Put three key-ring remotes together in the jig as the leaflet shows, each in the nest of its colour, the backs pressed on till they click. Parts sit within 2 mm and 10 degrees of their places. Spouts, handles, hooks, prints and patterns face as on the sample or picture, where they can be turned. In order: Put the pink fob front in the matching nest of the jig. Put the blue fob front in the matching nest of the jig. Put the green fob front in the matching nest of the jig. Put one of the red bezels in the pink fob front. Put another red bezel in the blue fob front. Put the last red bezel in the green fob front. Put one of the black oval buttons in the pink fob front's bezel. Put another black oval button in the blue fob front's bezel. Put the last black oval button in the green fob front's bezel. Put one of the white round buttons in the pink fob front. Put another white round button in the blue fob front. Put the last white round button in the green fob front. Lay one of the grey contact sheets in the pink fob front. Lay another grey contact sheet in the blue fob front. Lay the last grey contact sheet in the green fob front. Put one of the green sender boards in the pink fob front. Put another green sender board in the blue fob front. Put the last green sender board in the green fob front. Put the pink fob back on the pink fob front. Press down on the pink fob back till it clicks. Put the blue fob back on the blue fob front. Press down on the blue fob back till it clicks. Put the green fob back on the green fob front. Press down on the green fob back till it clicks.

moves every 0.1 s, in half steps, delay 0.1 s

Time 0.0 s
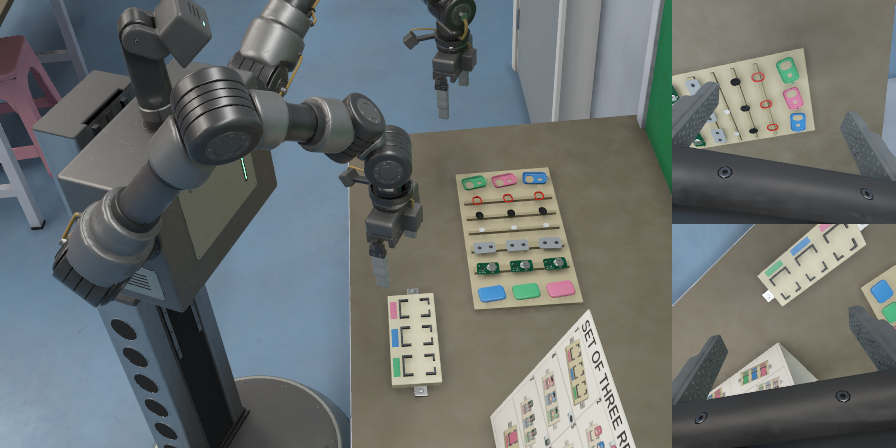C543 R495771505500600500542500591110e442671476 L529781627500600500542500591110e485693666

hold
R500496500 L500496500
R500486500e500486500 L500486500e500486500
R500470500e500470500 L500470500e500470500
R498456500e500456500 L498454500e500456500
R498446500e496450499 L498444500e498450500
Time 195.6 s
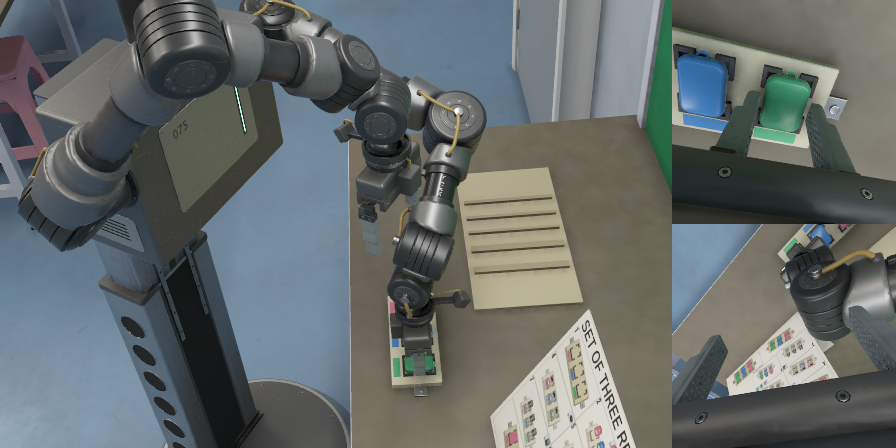C543 R495739491500600500551500586110e439639468 L501835501500600500500500400043e523741551

hold
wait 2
L500498502500500500473
hold
L500500500
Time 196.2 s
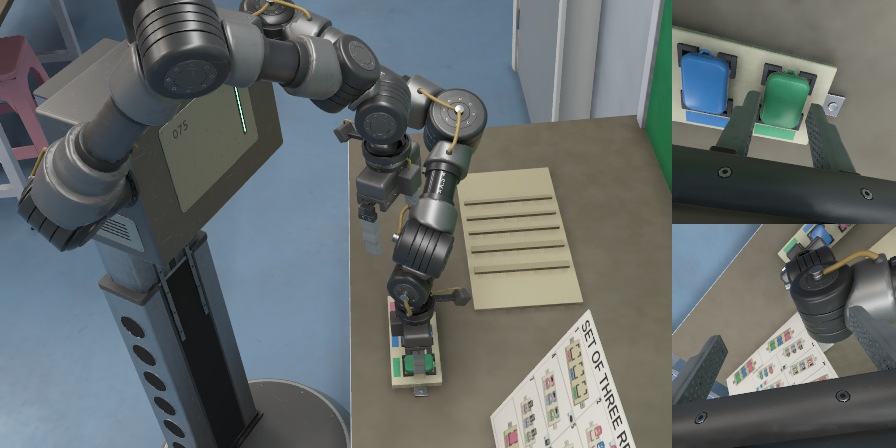C543 R495739491500600500551500586110e439639468 L501834501500600500500500400043e523740551

hold
L498500500
hold
hold
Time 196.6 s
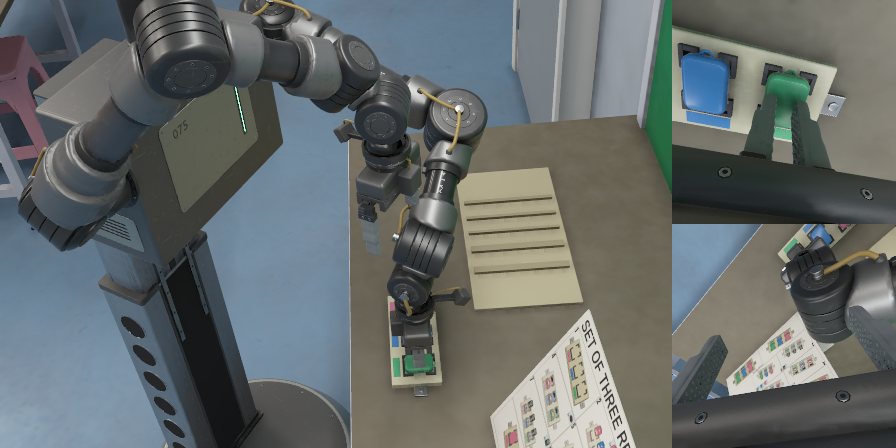C543 R495739491500600500551500586110e439639468 L501834501500600500500500400016e523740551

hold
L500506500
L500512500
L500516500
L500516500
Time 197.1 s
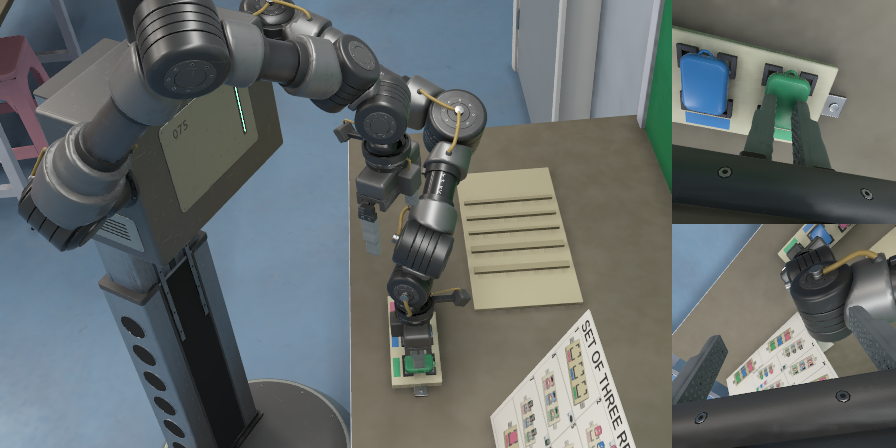C543 R495739491500600500551500586110e439639468 L501835501500600500500500400016e523741551

L500520500
L500526500
L500528500
L500530500
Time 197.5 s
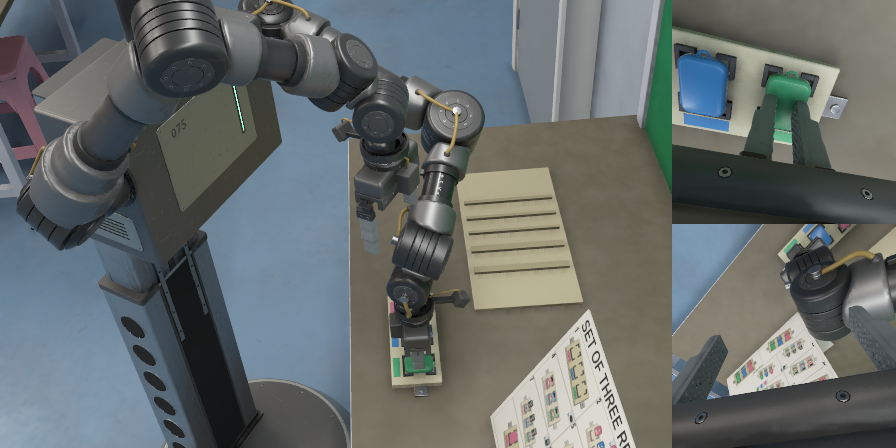C543 R494739491500600500551500586110e439639468 L500836501500600500500500400016e523741551

hold
hold
L500510500
L500490500
L500480500
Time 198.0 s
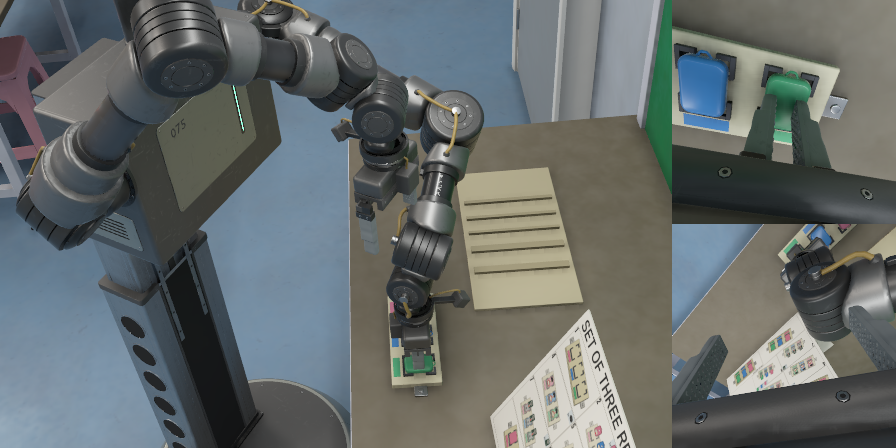C543 R494739491500600500551500586110e439639468 L500836501500600500500500400016e523741551

L502470500
L501460510e514458500
L503448523500500500540e523438507
L506454531500500500540e526440517
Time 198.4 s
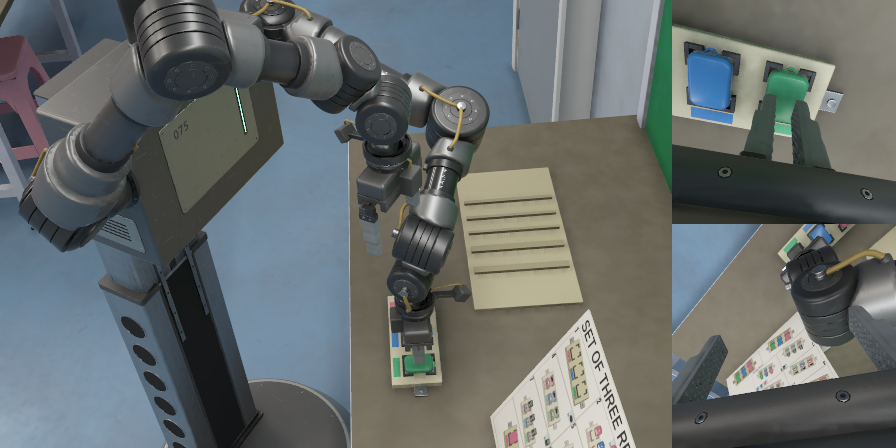C543 R495739491500600500551500586110e439639468 L501831502500600500500500400016e525737551

L505476523500500500540e516470516
L503494510500500500540e505488505
L500500502500500500540
L500500500500500500537
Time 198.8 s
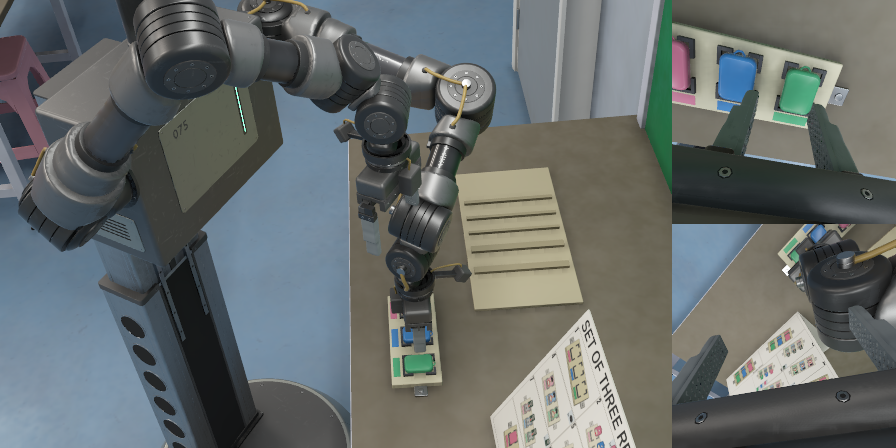C543 R495740491500600500551500586110e439639468 L502825506500600499500499400053e528729554

hold
hold
hold
hold
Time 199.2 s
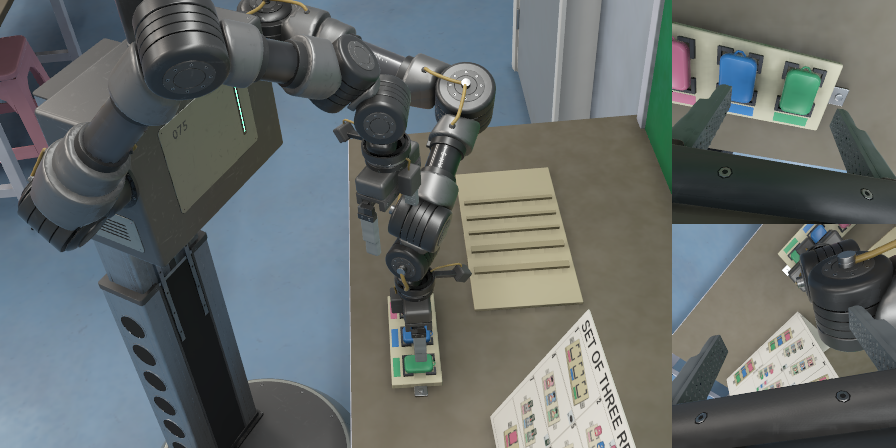C543 R495739491500600500551500586110e439639468 L502825506500600499500499400090e528729554

L501500508
L503500521
L509500541
L514496560
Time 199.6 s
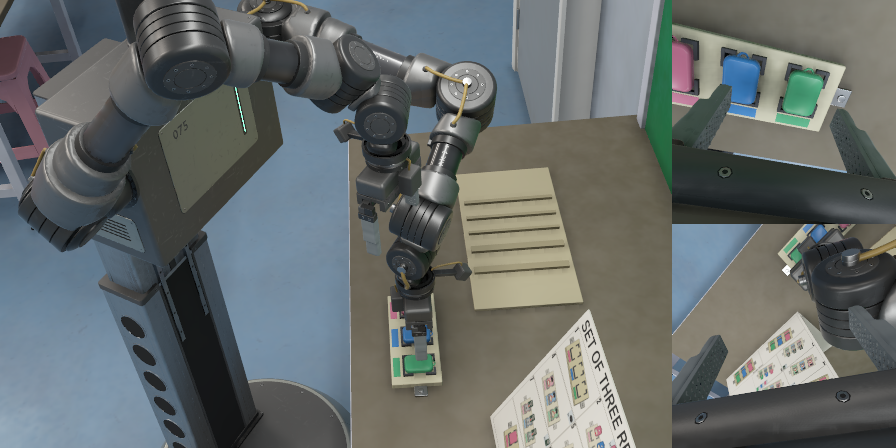C543 R495739490500600500551500586110e439639468 L502825508500600500500500400090e529729555

L518482575
L518466579
L517458569
L513458552
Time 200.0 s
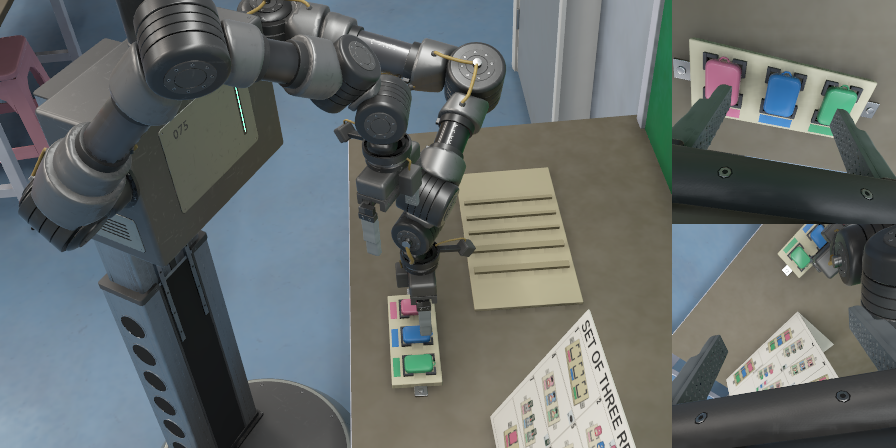C543 R495739491500600500551500586110e439639468 L505821521500600499500499400090e534727568

L507466537e512464532
L505476527e508464517
L504486517e505472509
L503492508e502476500
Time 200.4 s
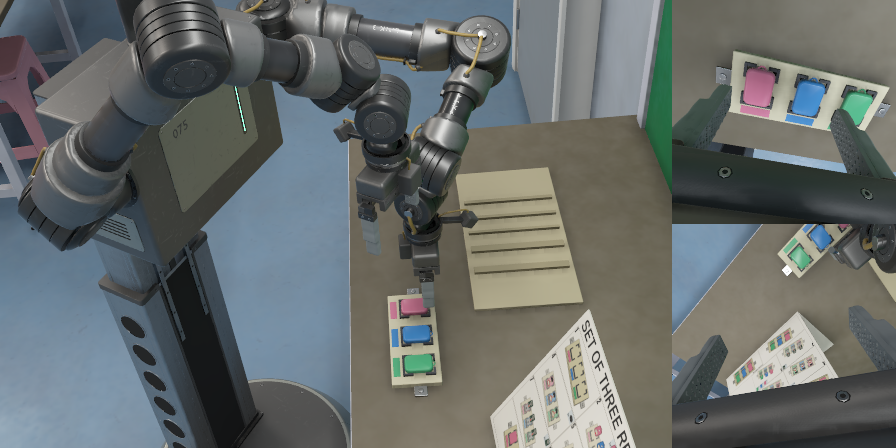C543 R495739491500600500551500586110e439639468 L507815530500600499500499400090e537720576

Le502486500
hold
L498500500
hold
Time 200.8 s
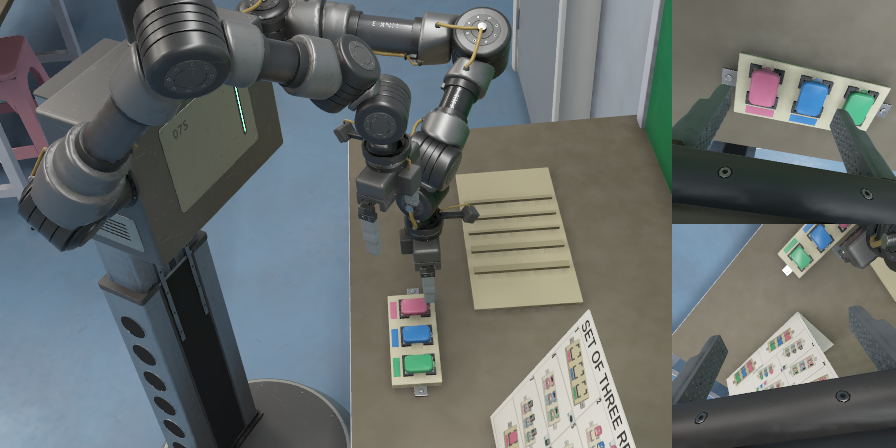C543 R495740491500600500551500586110e439639468 L508814531500600499500499400090e537717576

hold
hold
hold
hold
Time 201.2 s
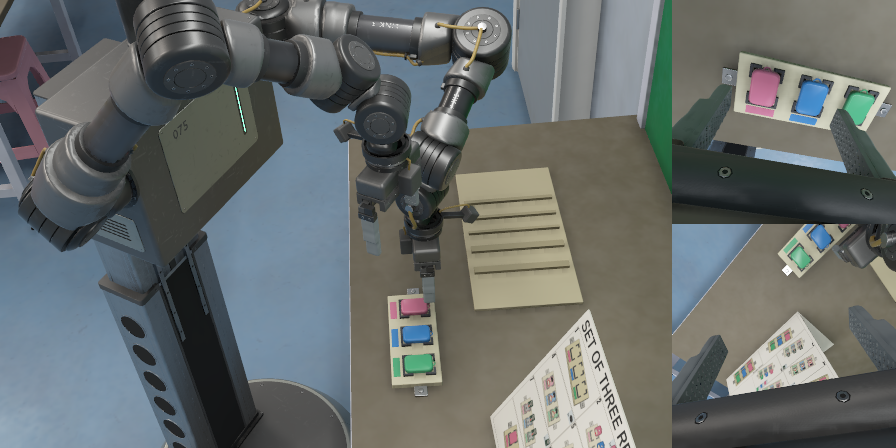C543 R495739491500600500551500586110e439639468 L508813531500600500500500400090e537717576

hold
hold
hold
hold
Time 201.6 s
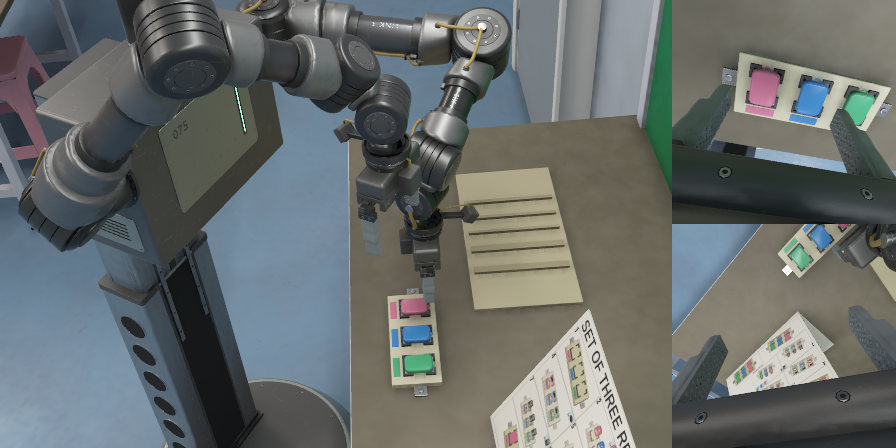C543 R495739491500600500551500586110e439639468 L508814531500600500500500400090e537717576

done
